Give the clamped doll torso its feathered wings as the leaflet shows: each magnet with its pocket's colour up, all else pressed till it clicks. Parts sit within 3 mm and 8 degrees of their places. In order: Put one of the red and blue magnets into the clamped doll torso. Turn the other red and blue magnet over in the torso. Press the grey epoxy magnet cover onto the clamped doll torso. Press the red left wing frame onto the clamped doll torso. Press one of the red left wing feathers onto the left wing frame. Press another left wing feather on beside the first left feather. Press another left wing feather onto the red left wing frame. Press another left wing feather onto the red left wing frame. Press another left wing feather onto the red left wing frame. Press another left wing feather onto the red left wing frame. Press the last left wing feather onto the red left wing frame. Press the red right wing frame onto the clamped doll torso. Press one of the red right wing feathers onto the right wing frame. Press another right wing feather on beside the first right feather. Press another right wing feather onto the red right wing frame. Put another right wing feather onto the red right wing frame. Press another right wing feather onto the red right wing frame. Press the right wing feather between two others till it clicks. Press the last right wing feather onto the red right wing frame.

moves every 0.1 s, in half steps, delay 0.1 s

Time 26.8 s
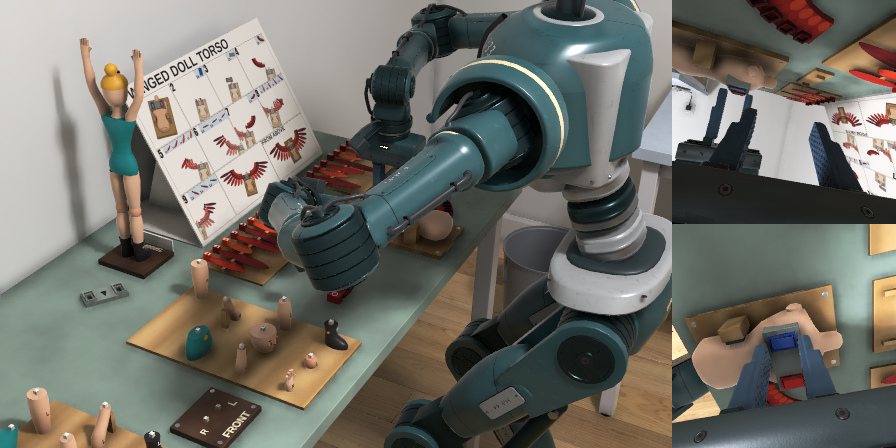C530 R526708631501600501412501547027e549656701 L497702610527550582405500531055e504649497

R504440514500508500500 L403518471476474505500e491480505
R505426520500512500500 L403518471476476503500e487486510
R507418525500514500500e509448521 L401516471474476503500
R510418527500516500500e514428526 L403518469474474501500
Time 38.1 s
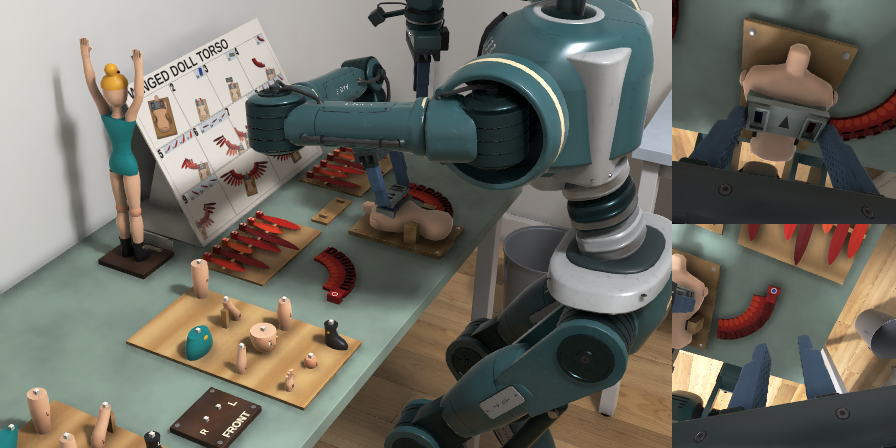C530 R541679679500600500493500600027e593637731 L528709636528595483547502588070e482647577

L501506496
L503506496
L503506496500500502500
L505508495503500506500
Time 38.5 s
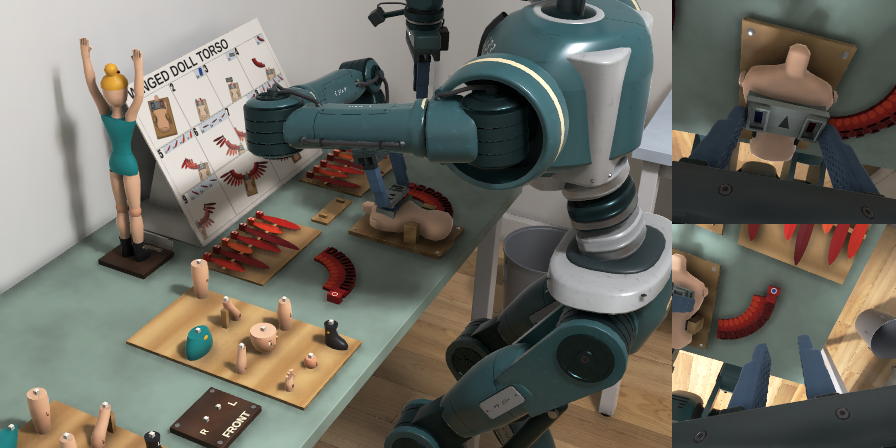C530 R541679680500600500493500600027e593637731 L528709636529595485547500588070e482647576

L505510495505500507500
L503514496503500506500
L504518497503500504500
L502522498
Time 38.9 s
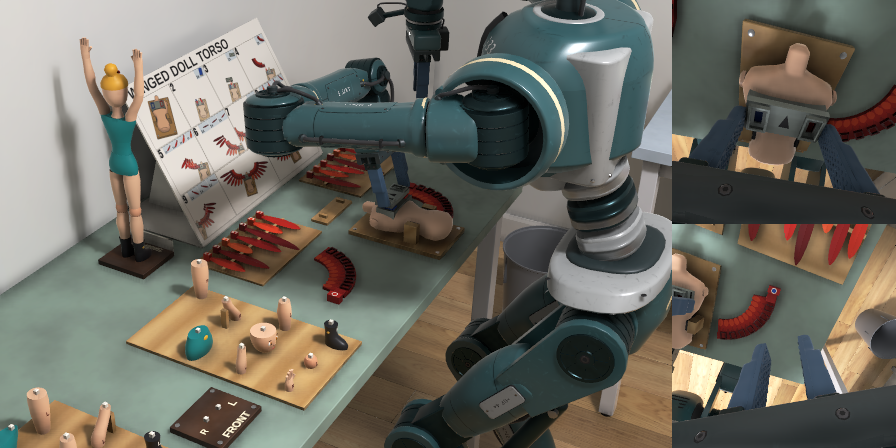C530 R541679679500600500493500600027e593637731 L528708636525596488547499588070e482646576

L502524498
hold
hold
L502516498
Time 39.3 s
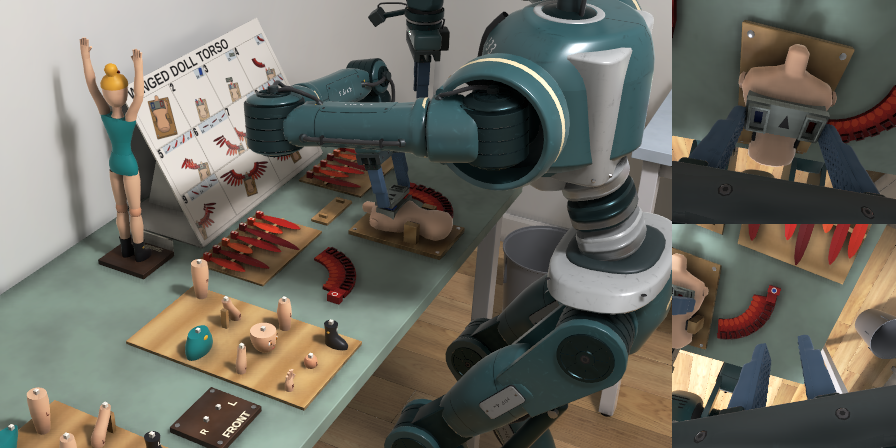C530 R541679679500600500493500600027e593637731 L528709636524596488547500588070e482646576

L502508498
L502504498
L502502498
hold
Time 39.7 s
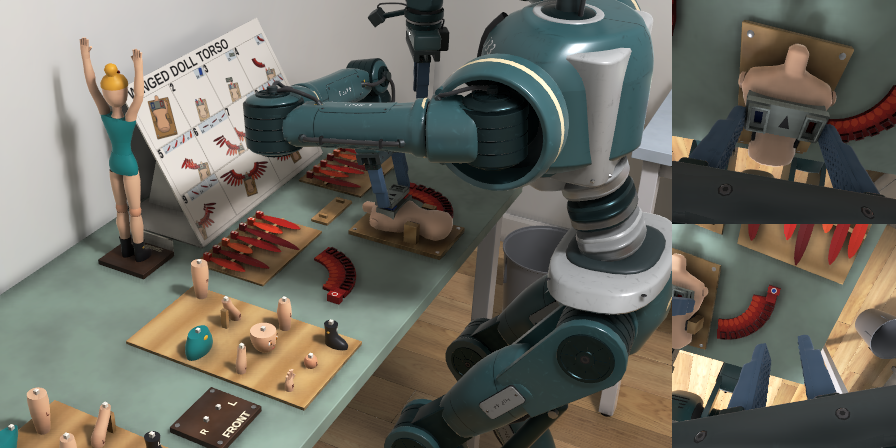C530 R541679680500600500493500600027e593637731 L528709636524596488547499588070e482646575

hold
hold
L500496498
L500490498
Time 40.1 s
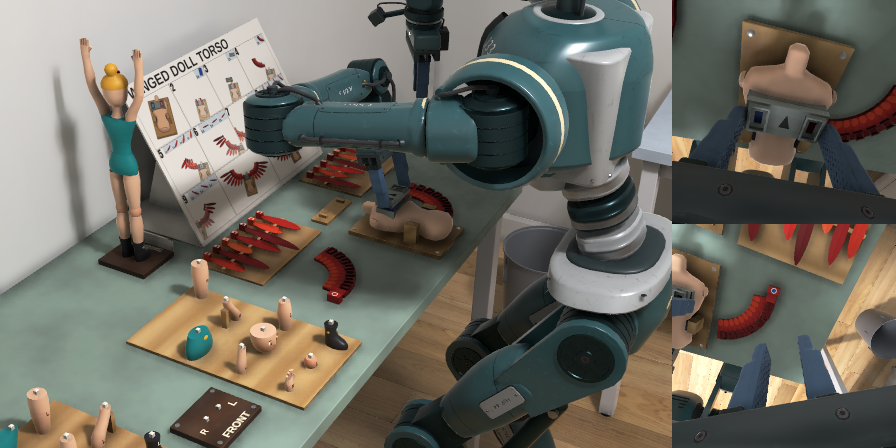C530 R541679679500600500493500600027e593637731 L528709636524596488547499588070e481646575

L500486500
L500486500
L500492500
hold
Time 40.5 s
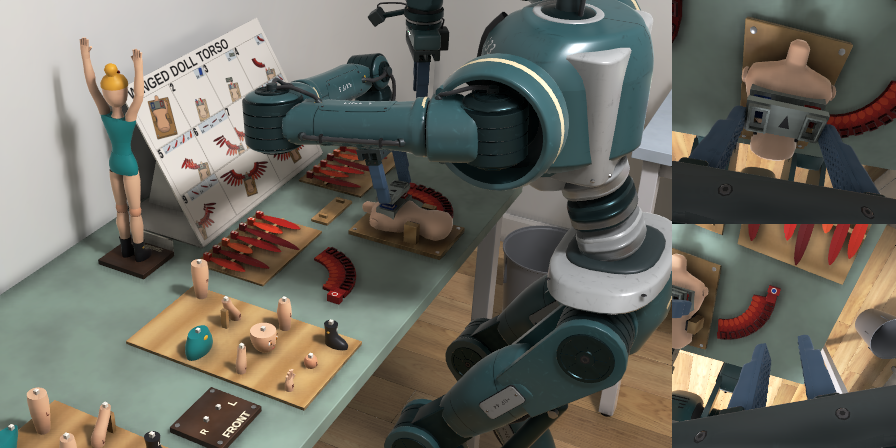C530 R541679679500600500493500600027e593637731 L528706635524596488547499588070e481645575

L500500500
hold
L500500500498500500500
L500504500496500503500
L502510502495500505500
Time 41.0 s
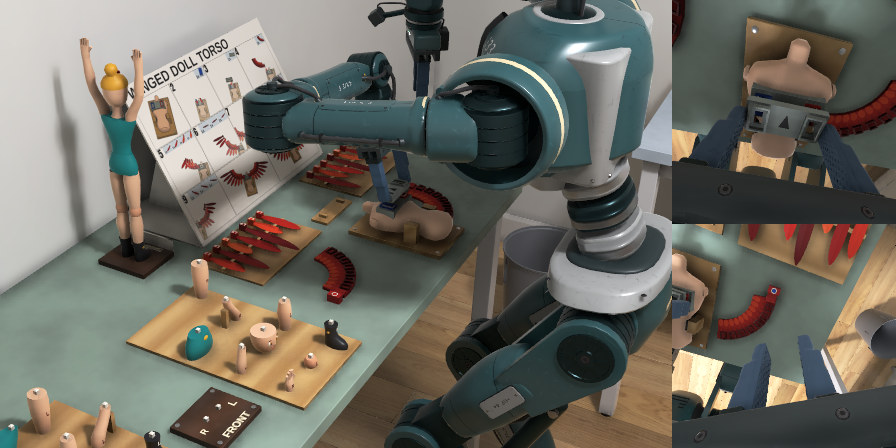C530 R541679679500600500493500600027e593637731 L528706635523596487547500588070e481644575

L503510504495500505500
L502510502496500503500
L500510500
L500508500
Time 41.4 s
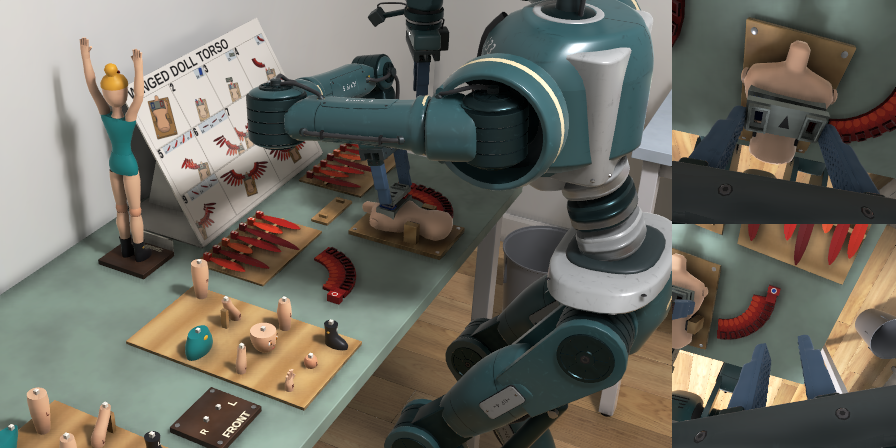C530 R541679680500600500493500600027e593637731 L528708636521597484547504588070e482645578

L500504500
L500502498
L497502496
hold
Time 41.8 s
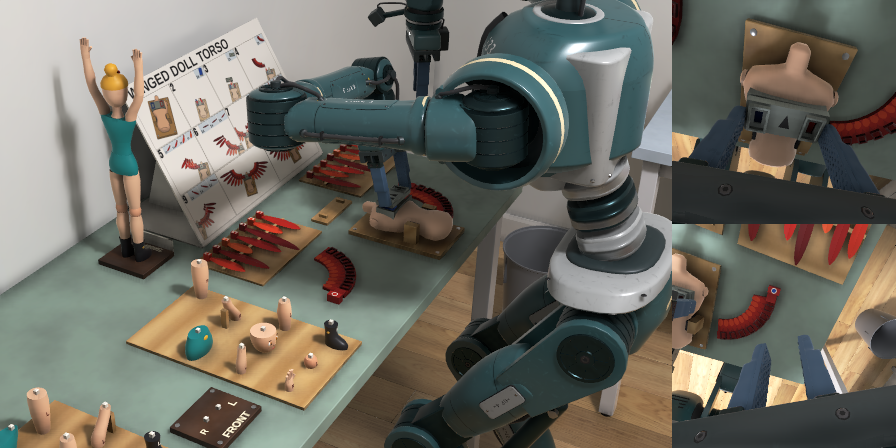C530 R541679680500600500493500600027e593637731 L528709636521597485547504588070e482645578

L497502496504500497500
L499504496508500497500
L502504498
L504502497
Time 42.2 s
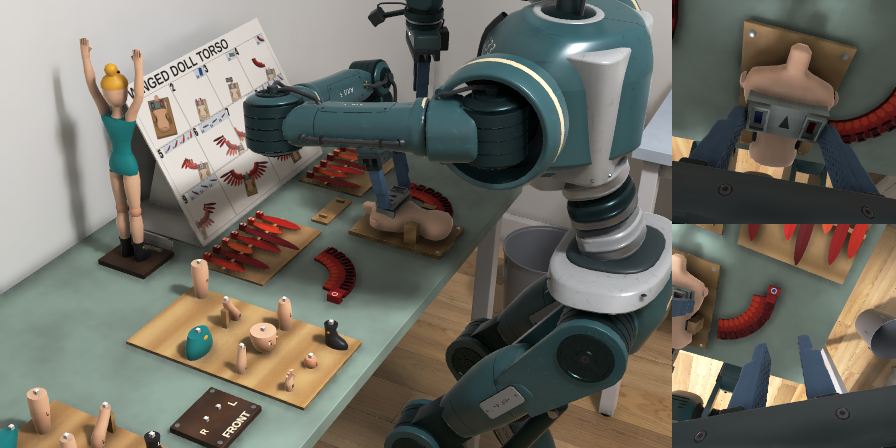C530 R541679679500600500493500600027e593637731 L528709635522597489547500588070e482646576

L504502497
L502502500
L502502500503500504500
L504504499505500507500
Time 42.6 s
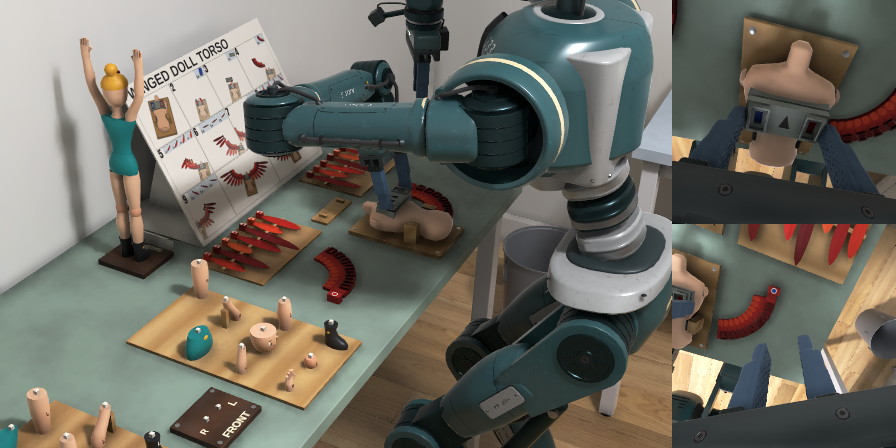C530 R541679679500600500493500600027e593637731 L529709635522597488547500588070e482646576

L502506500505500505500
L502510500503500504500
L500512500
L500516500
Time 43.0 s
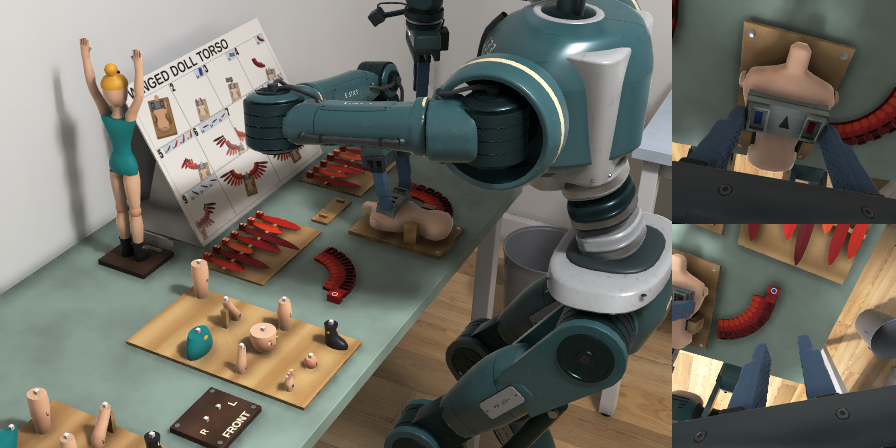C530 R541679679500600500493500600027e593637731 L529710635518598491547500588070e481645576

hold
hold
L500508500
L500500500
L500496500
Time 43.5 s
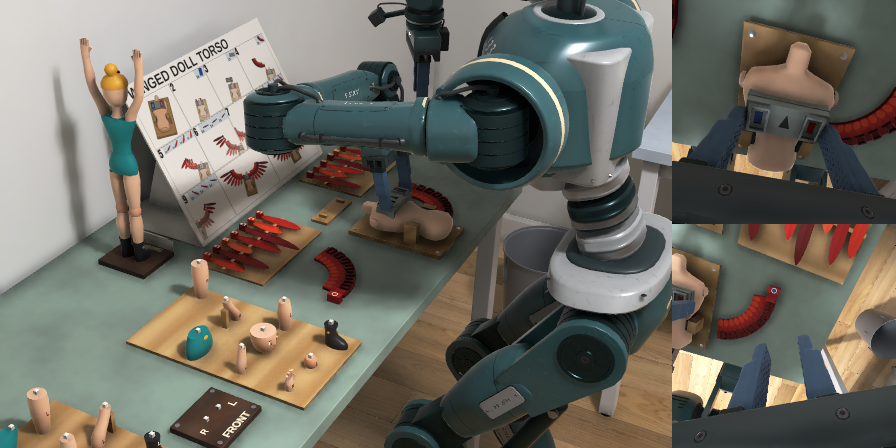C530 R541679679500600500493500600027e593637731 L529710635518598491547500588070e481645576

L500494500
hold
hold
R500500500500500500503 L500494500500500500510
L500494500500500500507
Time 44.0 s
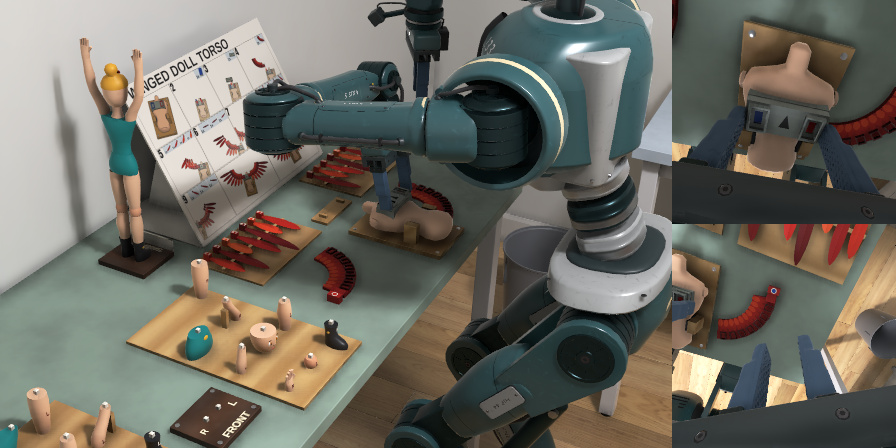C530 R541679680500600500493500600027e593637731 L529710635518598491547500588070e481645576

hold
hold
R500504500500498500500
R500510498500492500500
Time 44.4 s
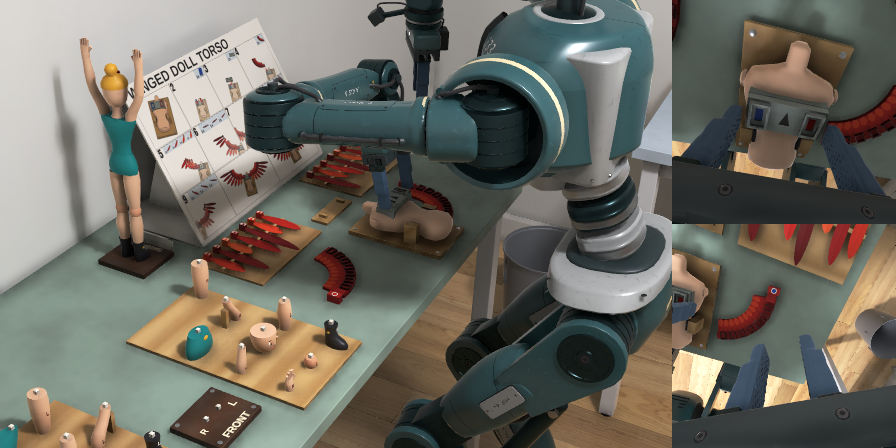C530 R541679680500600500493500600030e593637731 L529709635518598491547500588077e481645576

R498518498500486500500 L500492500
R496524497500480500500 L500476500
R496530497500476500500 L495456495
R494538497500472500500 L490440489500500502500
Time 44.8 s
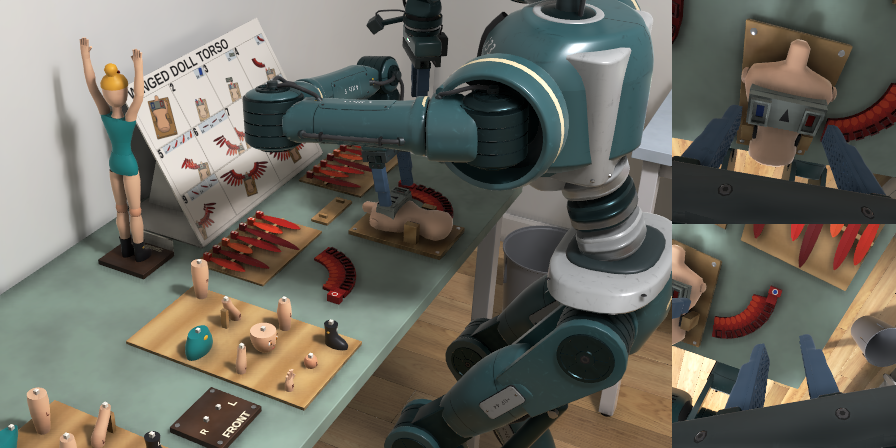C530 R540682679501600500483500598030e593639731 L529706635518598491547500588077e481644575

R493544495500468502500e498512500 L488426483e493450481
R493544495500466502500e498514498 L483414480501500504500
R494544497500464500500 L478414475
R491546495500464500500 L476426471501500504500
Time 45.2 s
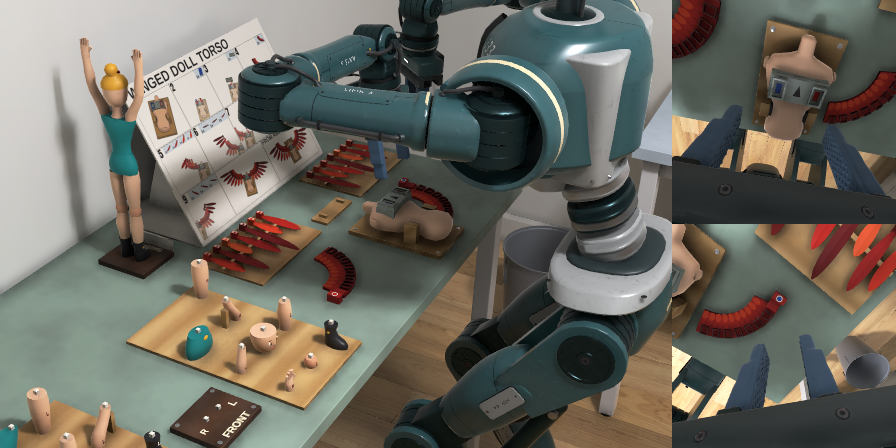C530 R539692678500600500459500591030e592643731 L526690632516598492547500589077e480633571

R491546495500464500500 L469448464503502506500
R493546495500464500500 L461466453503500506500
R493546495500466500500 L452484442503500506500
R491546495500466500500 L442498431503500510500
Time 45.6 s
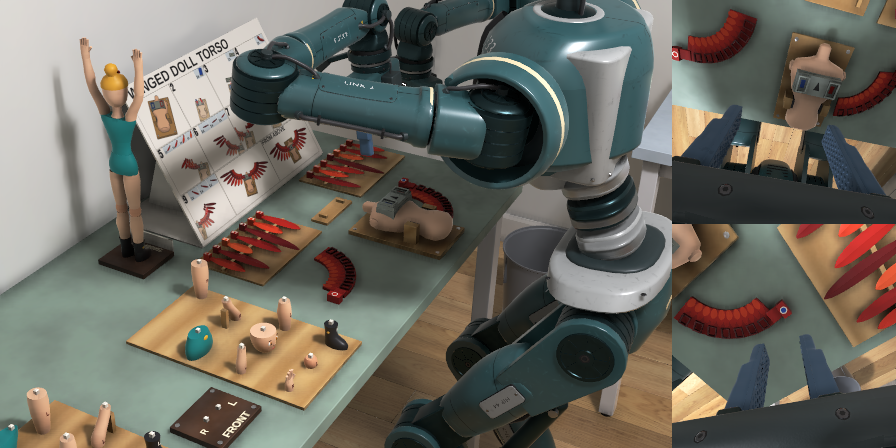C530 R537702677500600500435500576030e590647730 L519677623512599494547500588077e479626559

R491544495500466502500 L438506426504500512500
R494540497500468502500 L437506424503500510500
R494536497500472500500 L442504431503500508500
R496532497500478500500 L452504444503500508500
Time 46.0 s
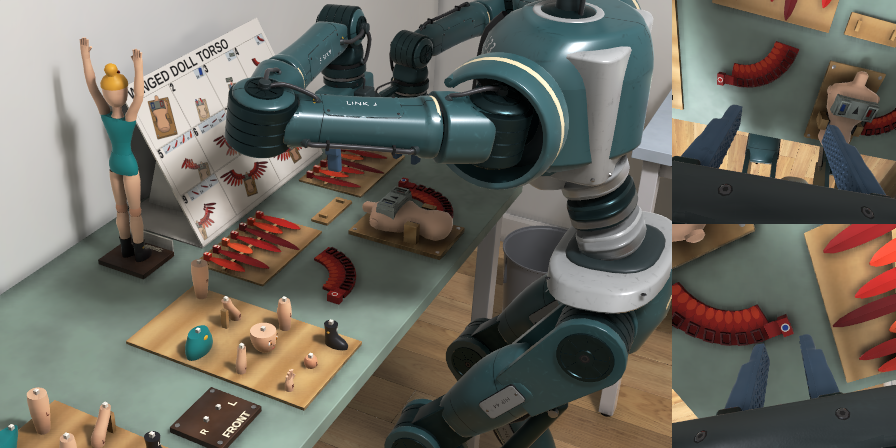C530 R536711676500600500420500559030e589652729 L507677609506600497547500588077e480628537

R496528499500484500500 L464504458503500506500
R498524498500490500500 L476502469501500506500
R500518498500494500500 L485502482
R500508500 L493500493
